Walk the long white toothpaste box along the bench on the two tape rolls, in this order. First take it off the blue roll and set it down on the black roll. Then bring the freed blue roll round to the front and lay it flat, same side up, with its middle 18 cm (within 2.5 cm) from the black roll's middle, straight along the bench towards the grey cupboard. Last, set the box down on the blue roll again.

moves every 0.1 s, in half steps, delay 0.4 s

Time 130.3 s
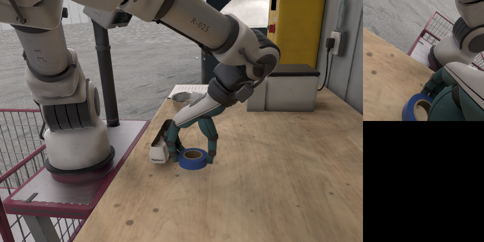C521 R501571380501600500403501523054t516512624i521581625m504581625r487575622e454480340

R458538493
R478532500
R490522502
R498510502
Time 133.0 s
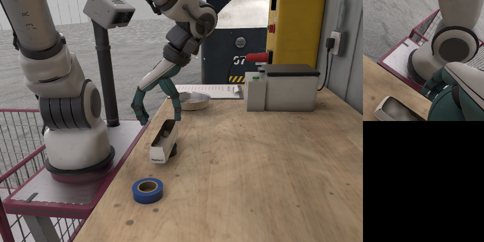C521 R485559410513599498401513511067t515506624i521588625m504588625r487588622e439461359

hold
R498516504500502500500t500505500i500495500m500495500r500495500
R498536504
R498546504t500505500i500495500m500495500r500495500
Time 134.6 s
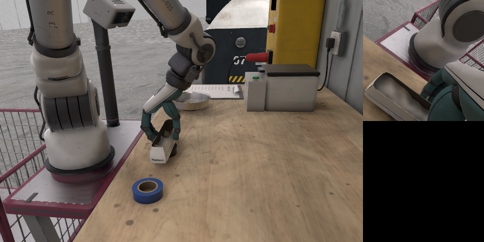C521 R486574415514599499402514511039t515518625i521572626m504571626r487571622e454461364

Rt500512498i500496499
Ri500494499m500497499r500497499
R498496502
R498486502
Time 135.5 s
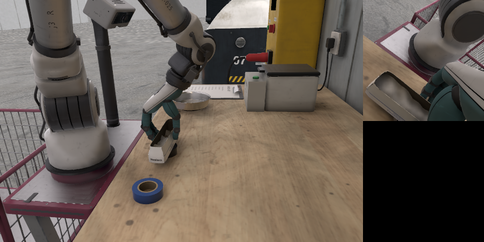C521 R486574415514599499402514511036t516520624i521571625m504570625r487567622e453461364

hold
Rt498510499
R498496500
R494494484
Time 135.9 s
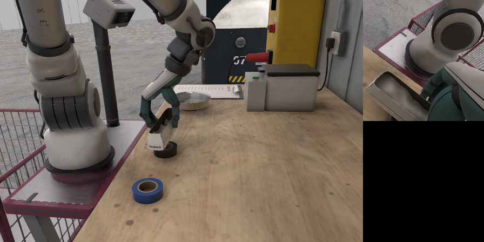C521 R486566415514599499402514511036t516519624i521571625m504570625r487567622e447460364

R491494462
R489492440
R487492428e443516465
R483494418e437518465
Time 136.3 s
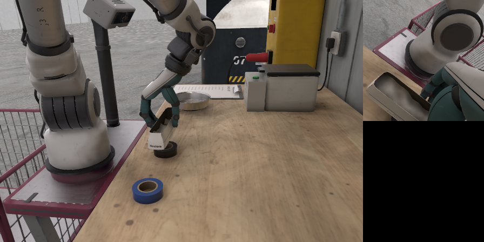C521 R486565414514599498402514511036t515519625i521570625m504570625r487567622e445460363

R483496412e435522465
R483498406e437526465
R483502410e444526471
R485512416e458524473
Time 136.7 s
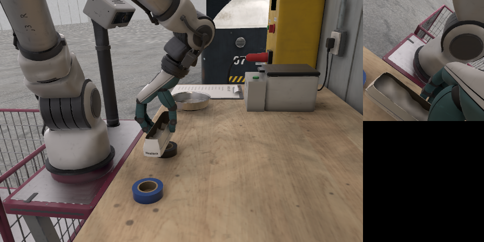C521 R484564401514599499402514511036t515519625i521570625m504570625r487567622e434464355

R487522428e472524474
R489532448e488522476
R494536470
R498528488
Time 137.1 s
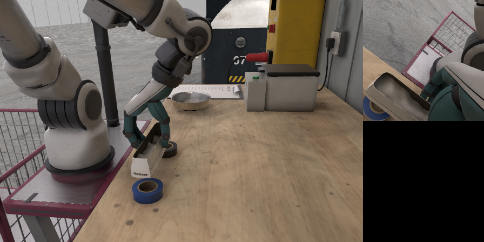C521 R481565383514599499402514511036t515519625i521570625m504570625r487567622e424468349

R498518498
hold
hold
hold
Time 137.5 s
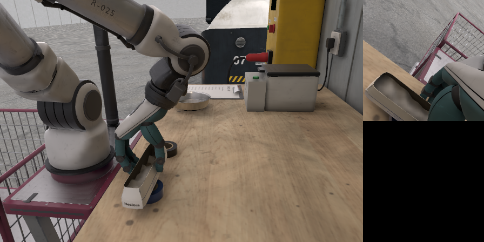C521 R479573371514599499402514511036t515519625i521570625m504570625r487567622e421474343

Rt500508498i499496499m500499500r501498499
Rt500503500i500499500r500499500
R500496502t500499500i500501500m500501500r500501500
R498492502t500497500i501503500m500503500r500503500
R498480502t500495500i500505500m500506500r500505500
R498466502t500485499i500517500m500517500r500521500
R498448502t500480500i500524500m500524500r500523501
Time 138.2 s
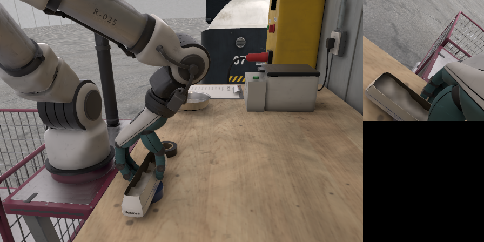C521 R479574370514599498402514511037t515518624i521570625m504570625r487567622e422474343

R500434502t500485500i500519500
R508420492r500511499
R518416482e484484522
R530426474
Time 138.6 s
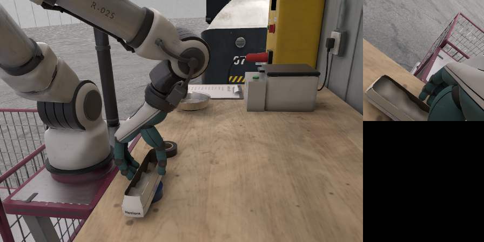C521 R479570370514599499402514511060t515508624i521583626m504582625r487581622e418472346

R539440467
R539462463
R532480469
R518492484
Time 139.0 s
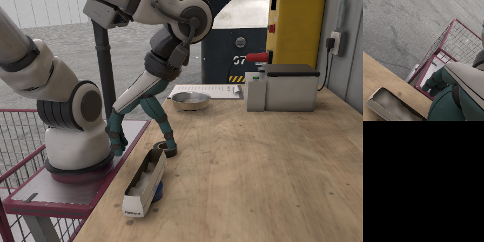C521 R481555368514599499402514511085t515497625i521597626m503597625r487596622e415469349

R506496496
hold
hold
hold
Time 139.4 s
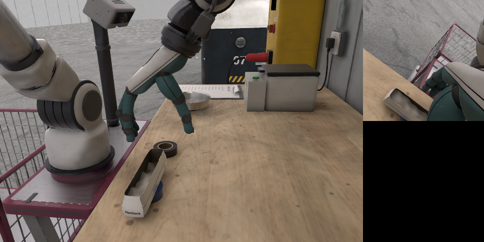C521 R489547361514599499402514511085t515496625i521597626m504597625r487597622e419469349

hold
hold
hold
hold
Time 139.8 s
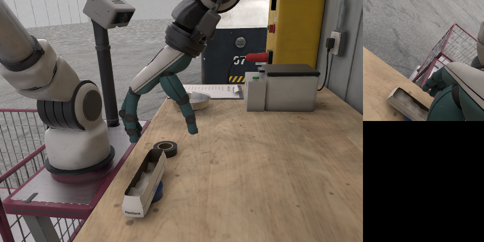C521 R490547360514599499402514511085t515496625i521597626m504597625r487597622e420470348

hold
hold
hold
hold
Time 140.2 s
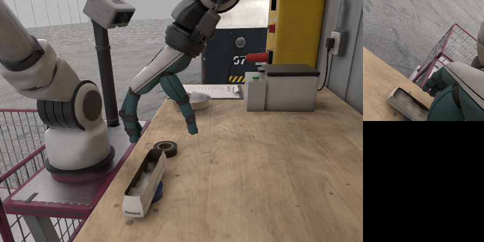C521 R490547360514599498402514511085t515496625i521597626m504597625r487597622e420469348

done
